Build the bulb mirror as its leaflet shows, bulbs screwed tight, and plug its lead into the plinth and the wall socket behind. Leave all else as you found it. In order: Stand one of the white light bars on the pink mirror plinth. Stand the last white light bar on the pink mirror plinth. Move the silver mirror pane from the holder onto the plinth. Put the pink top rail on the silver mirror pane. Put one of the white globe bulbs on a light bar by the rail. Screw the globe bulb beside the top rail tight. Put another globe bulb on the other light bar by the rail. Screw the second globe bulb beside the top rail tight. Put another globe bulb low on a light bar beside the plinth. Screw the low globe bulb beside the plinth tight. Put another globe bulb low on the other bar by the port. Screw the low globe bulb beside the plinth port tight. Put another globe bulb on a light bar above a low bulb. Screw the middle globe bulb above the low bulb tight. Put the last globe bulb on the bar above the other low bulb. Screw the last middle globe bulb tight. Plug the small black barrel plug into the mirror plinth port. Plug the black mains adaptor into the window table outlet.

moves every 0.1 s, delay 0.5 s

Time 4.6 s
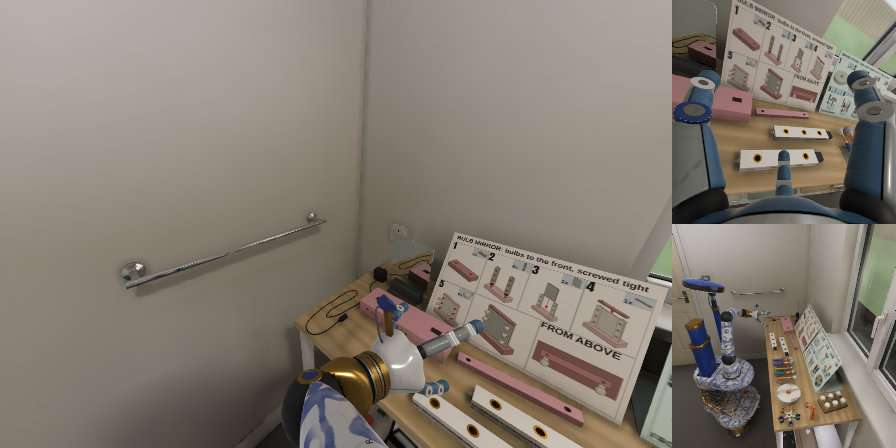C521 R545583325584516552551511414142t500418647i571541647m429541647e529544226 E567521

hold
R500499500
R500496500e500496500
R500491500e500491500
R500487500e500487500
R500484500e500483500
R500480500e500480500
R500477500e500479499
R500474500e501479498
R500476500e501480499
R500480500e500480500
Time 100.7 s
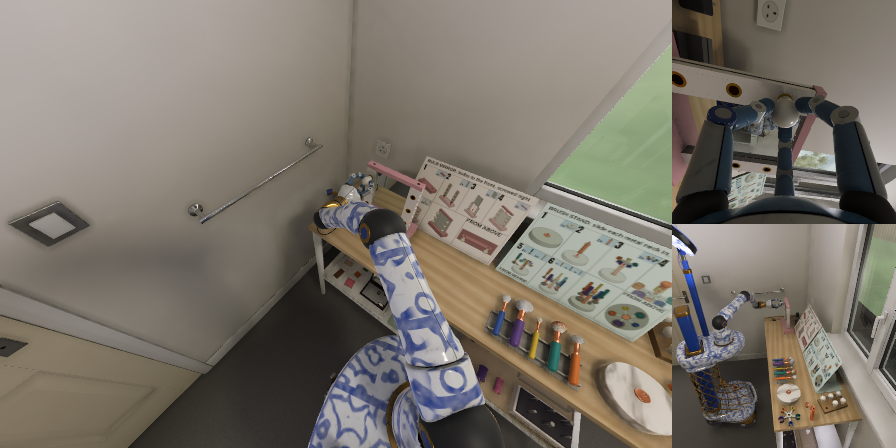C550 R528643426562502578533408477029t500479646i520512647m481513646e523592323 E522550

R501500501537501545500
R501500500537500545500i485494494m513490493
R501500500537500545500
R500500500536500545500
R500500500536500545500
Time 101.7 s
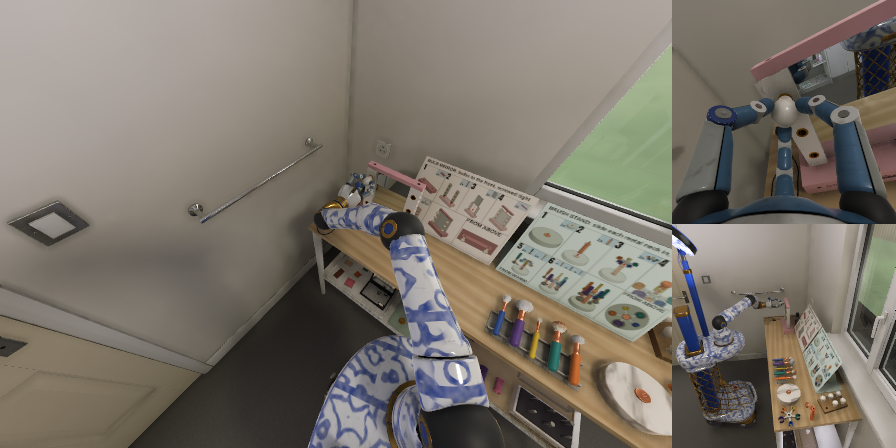C550 R529642426562500578538588470029t500479646i520512646m481512646e536598327 E522550

hold
hold
Rt500508497i489496496m511493495
Rt500503499i496499499m504498499
Rt500499500i501500500m499500500
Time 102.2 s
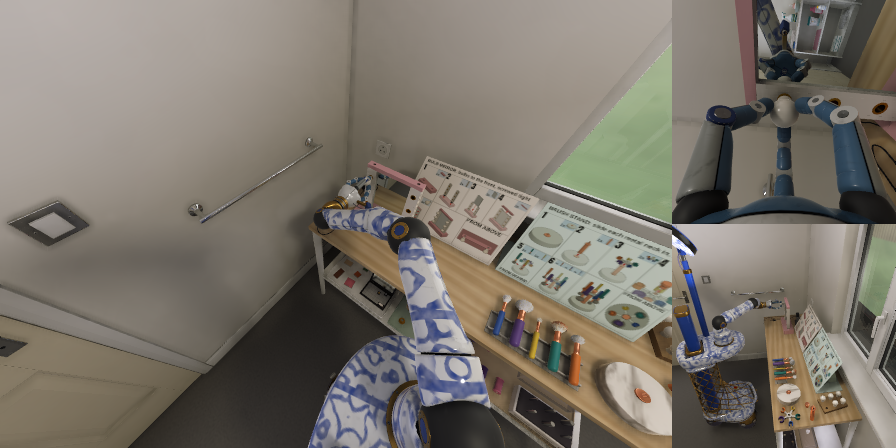C550 R529642426563500577466590527029t500478646i520512646m481511646e541604328 E522550

Rt500499500i501501500m499501500
Rt500499500i501501500m499501500
Rt500498500i502501500m498501500
Rt500495500i504503500m496502500
R500500500t500495500
hold
Ri501500500
R500500500498500497500
R500499500485500480500
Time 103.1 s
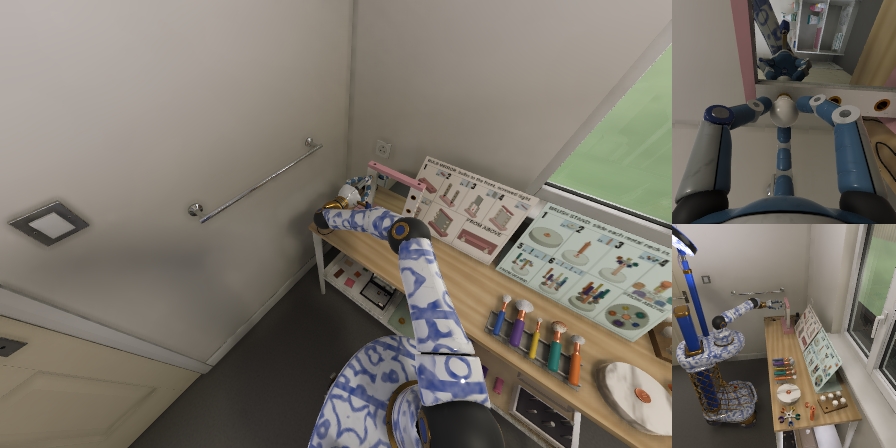C550 R529642426563500577465590528034t500475647i522513647m479513647e541604328 E522550

R500498500471500463500
R500498500464500456500
R500499500463500455500
R500499500463500455500
R500498500463500456500
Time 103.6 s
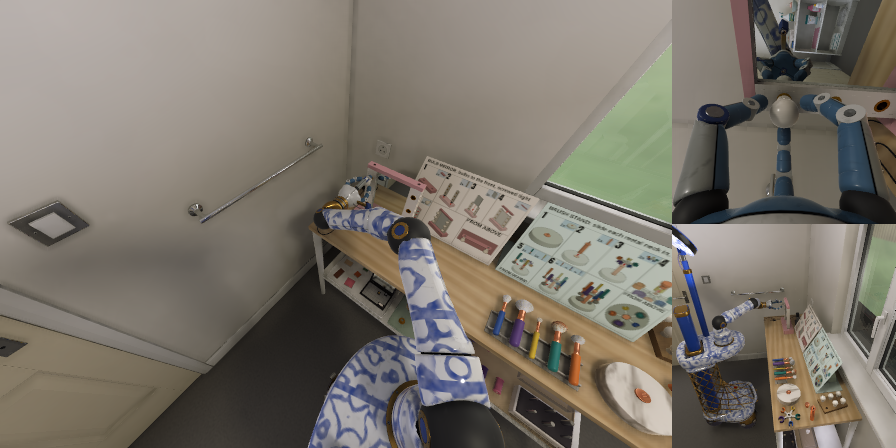C550 R529642426563500577467591527042t500471647i525515647m475514647e541604328 E522550

R499499500463500455500
R499499501464499455500
R499500500464500456500
R500500500464500456500
R500500500463500455500
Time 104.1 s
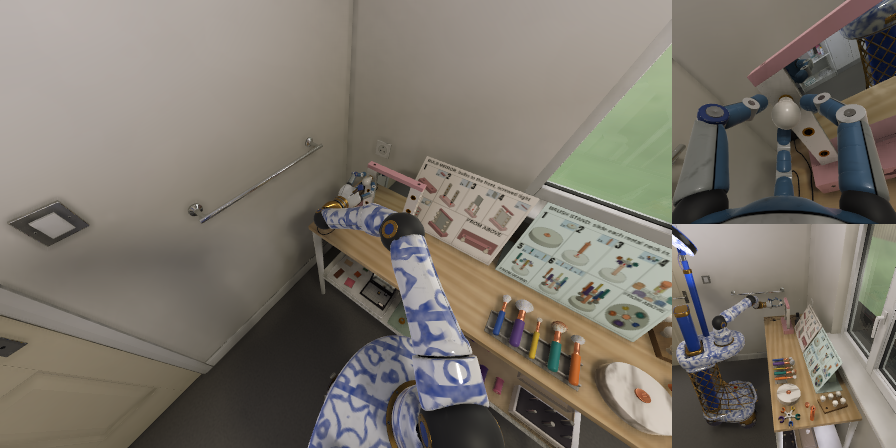C550 R529642426563500578543584466042t500470647i525515647m475514647e535598327 E522550

R500500500464500455500
R500500500464500455500
R500500500464500455500
R500500500463500455500e493498498
R500500499463500455500
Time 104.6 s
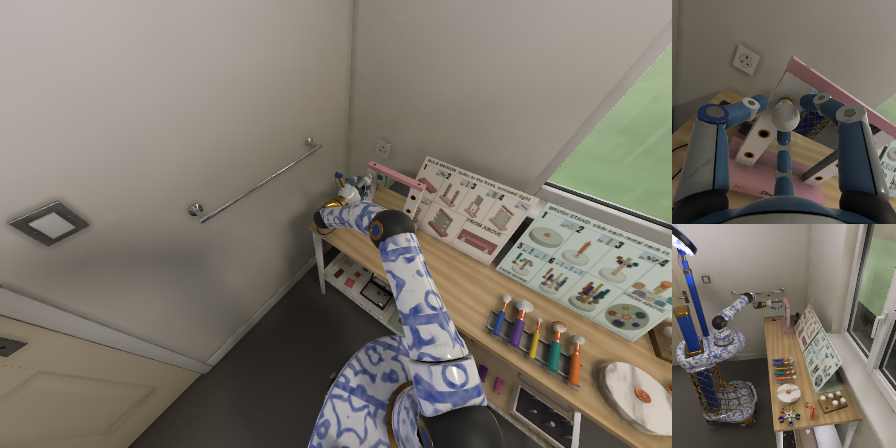C550 R529642427563501578577487438042t500470647i525515647m475514647e528594325 E522550

R500500499464500456500
R500500500464500455500
R500499500464500455500
R500499500463500455500
R500500500463500455500
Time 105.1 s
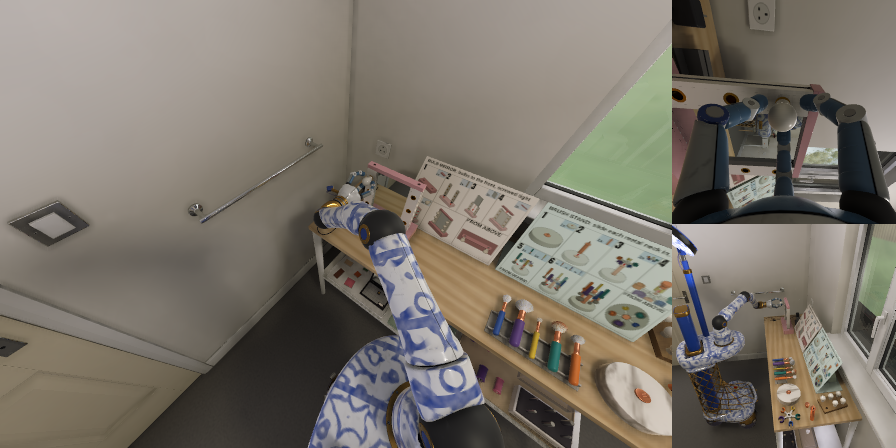C550 R529642427563500578525405480042t500470647i525515647m475514647e523592323 E522550

R501500500466500458500
R500499499479500474500
R500499499
R500500500499500499500
hold
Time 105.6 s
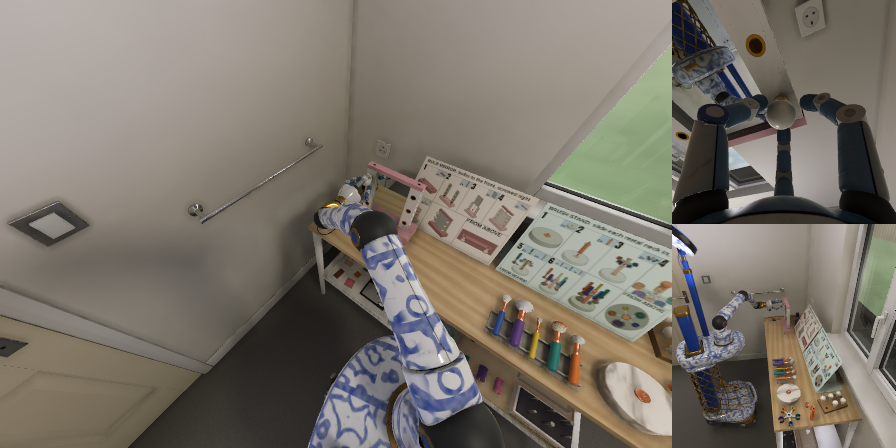C550 R529642427563501578445429545042t500470647i525515647m475514647e518591321 E522550

Rt500504500i497498500m503498500
Rt500506500i495497500m505497500
Rt500506500i495497500m505497500
Rt500501500i495497500m505497500
R500499500i495497500m505497500
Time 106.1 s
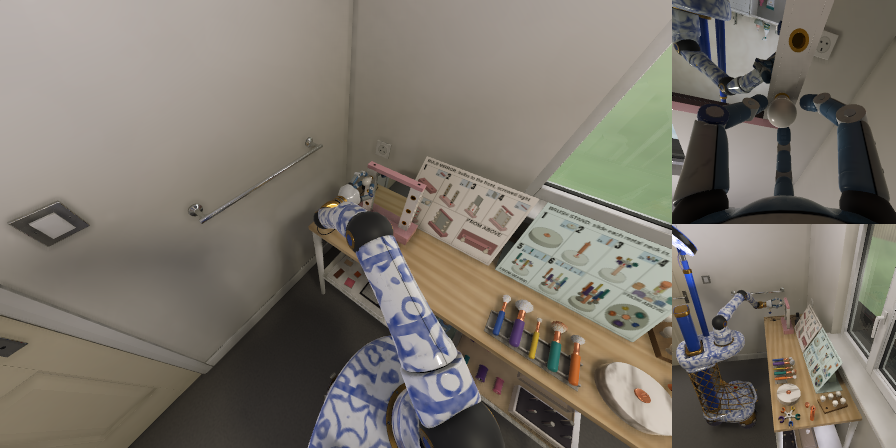C550 R529642427563501578425474561042t500470647i525515647m475514647e516591320 E522550

Ri499500500m505497500
Rt500505498i496499498m504498498
Rt500510496i491496495m508496495
R500500500503500503500t500511496i489494495m509495495
R501500499515501519500t500509497
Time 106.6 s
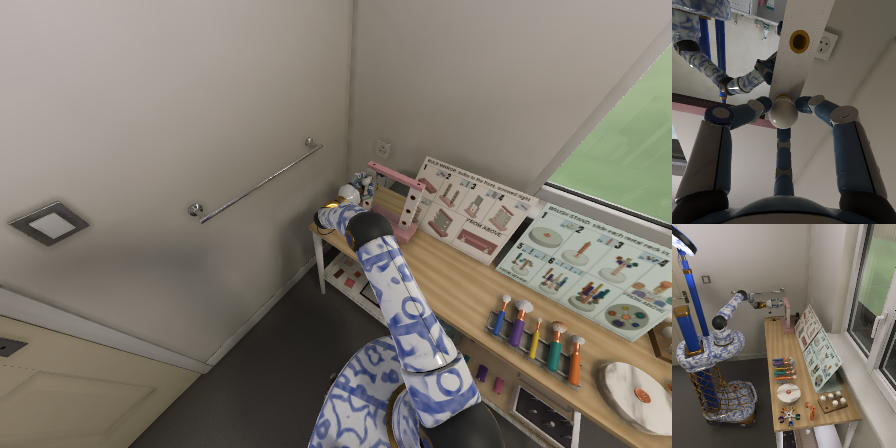C550 R529642427563501578425473561031t500475647i520511647m480511647e516591320 E522550

R501500498529501537500
R501500499535500544500t500509497i489494495m509494495
R501500499536500544500t500510496i488493494m511493494
R501500500536501545500t500511496i487492494m512492494
R500500500536501545500i486491493m513492494
R500500500537500545500e511504505
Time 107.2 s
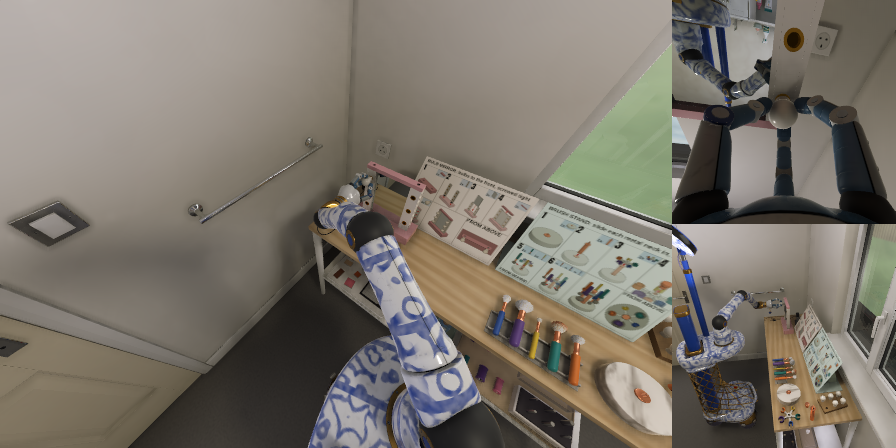C550 R529642426563501577430458558028t500477646i519511646m482510646e516591321 E522550

R500500500537500545500
R500500500536500545500t500512495
R500500500537500545500
R500500500537501545500
R500500500536501545500
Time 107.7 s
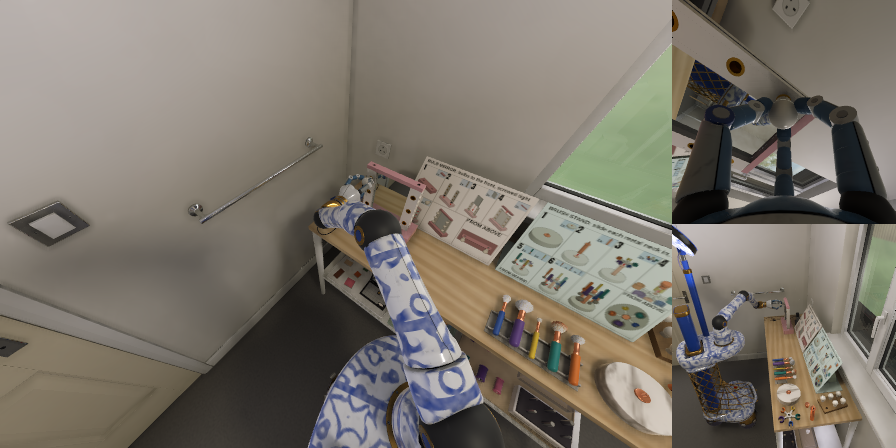C550 R529642426564501577498400504027t500477646i519511646m482510646e521591322 E522550

R500499501536500545500
R500499500537500545500
R500499500537501544500
R500499500537501545500e514509504
R500499500537500546500i487491494m513491493
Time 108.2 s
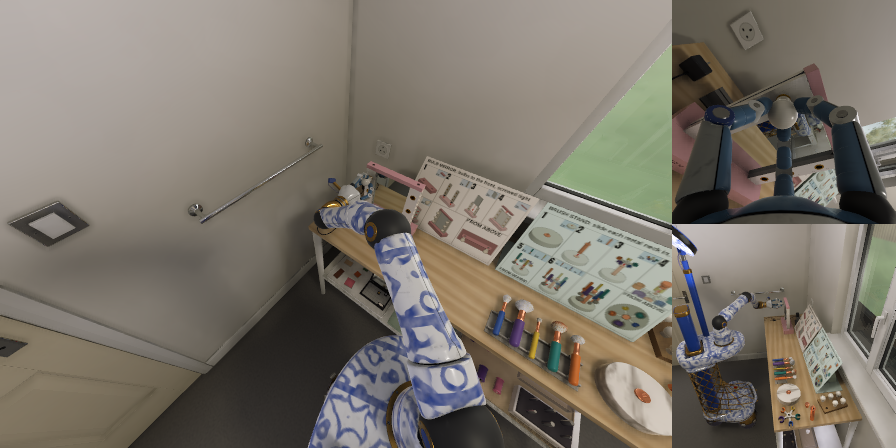C550 R529642426564501577568453444027t500477647i519510646m482510646e527593324 E522550

R501500500537500545500
R500499500537501545500
R500499500536501545500
R500499500536500544500
R500500500535501542500
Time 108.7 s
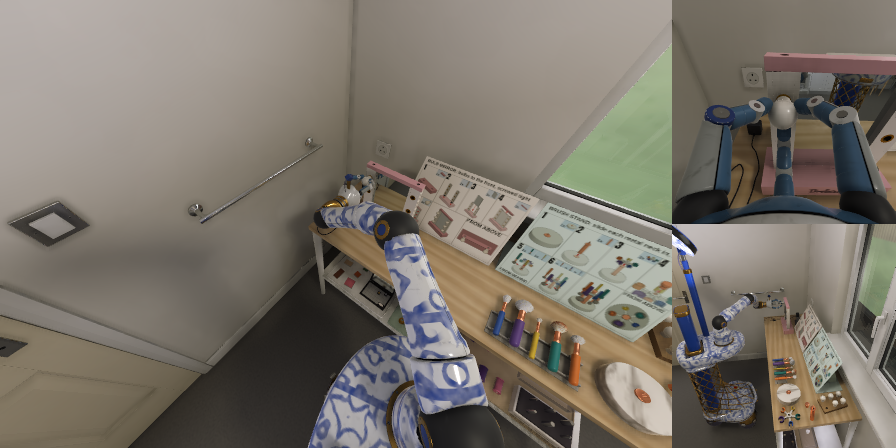C550 R529642426563501577563557447027t500477646i518511646m482510647e533597326 E522550

R500500500521500526500
R500499499507500509500
R500499499501500501500t500509496i488492494m511492494
Rt500507497i491493495m508493495
Rt500505498i493494497m506495497
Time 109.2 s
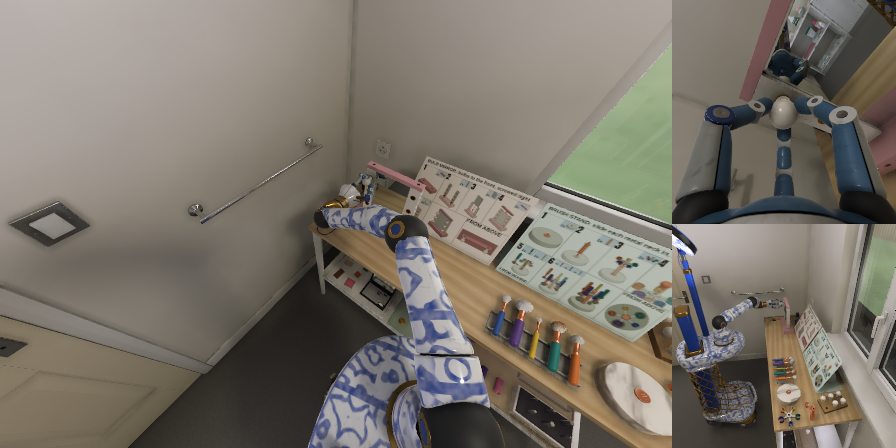C550 R529642427563502578487599509027t500477646i519511646m482511647e540602328 E522550

Rt500502499i497498499m502498499
Rt500500499i500501500m500501500
Rt500499500i501501500m499501500
Rt500498500i501500500m499500500
Rt500497501i502500500m498500500
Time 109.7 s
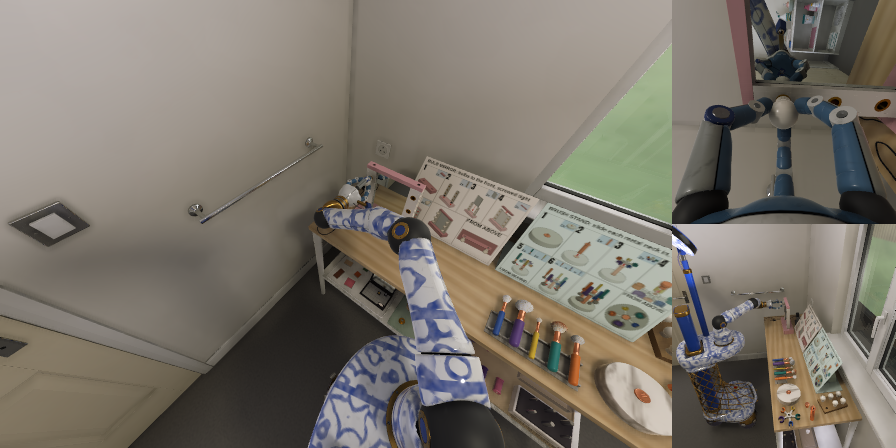C550 R529643427563502577465590527028t500477646i519511646m482510646e541604328 E522550

Rt500495500i505502499m494503500
Rt500497500
Rt500498500
Ri501501500
R500499500498500497500
R500499500485500480500
R500499500471500463500
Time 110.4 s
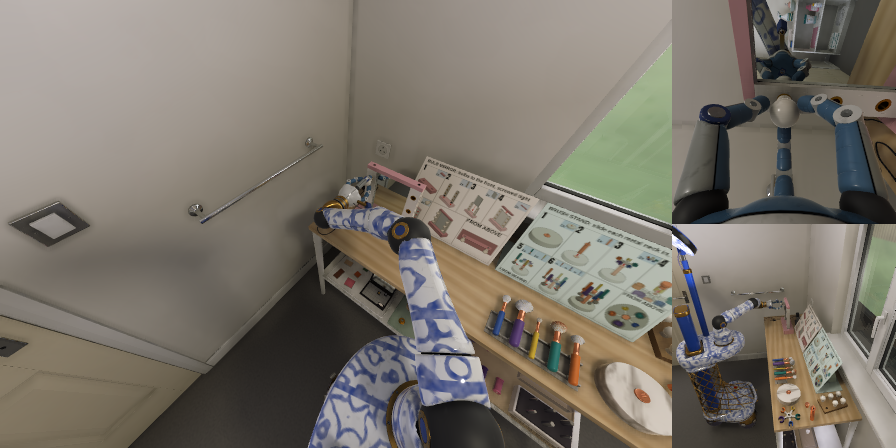C550 R529643427563501577465590527036t500473647i523513647m479512647e541604328 E522550

R500499499464500456500
R499499499463500455500
R499499500464500455500
R499500500464500456500
R500500500463500456500
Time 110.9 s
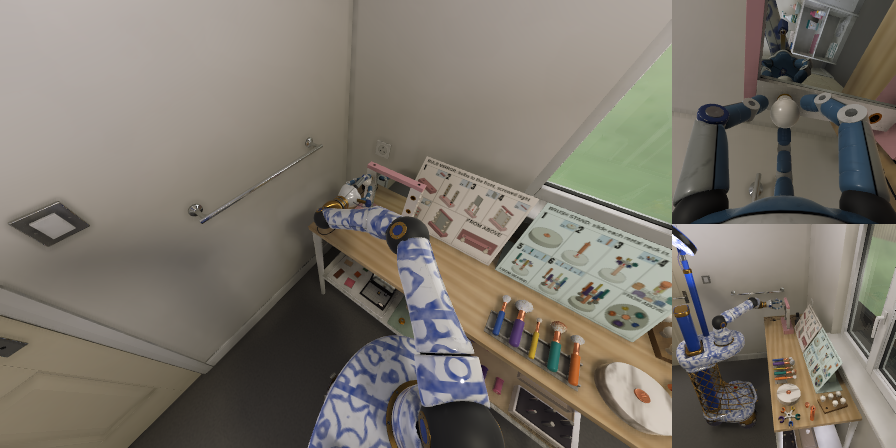C550 R529642427563500577485598512043t500471646i526515646m475515647e540603328 E522550

R500500500463500455500
R499499499463499455500
R499500499463499455500
R500500499464500455500
R500500500464500455500
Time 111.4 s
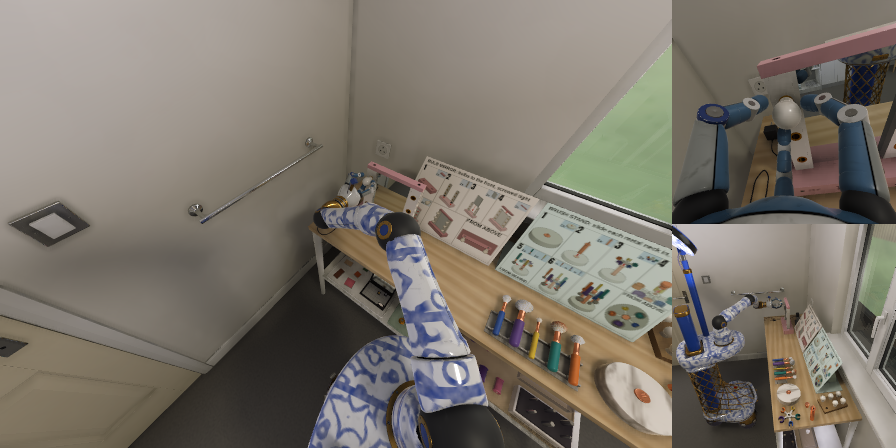C550 R529642427564500577561561450043t500471646i526515646m475515647e533598327 E522550

R500500500464500456500
R500500499463500455500
R500500499463500455500
R500500499463500455500
R500500499463500455500
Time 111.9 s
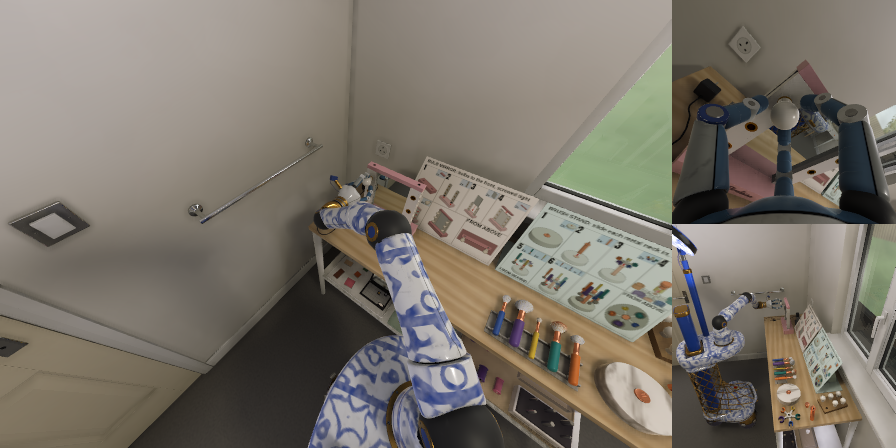C550 R529643427563500578570456443043t500471646i526515646m475515647e527594325 E522550

R500500500464500455500
R500499500464500455500
R500499500464500455500
R500499499464500455500
R500500499466500458500
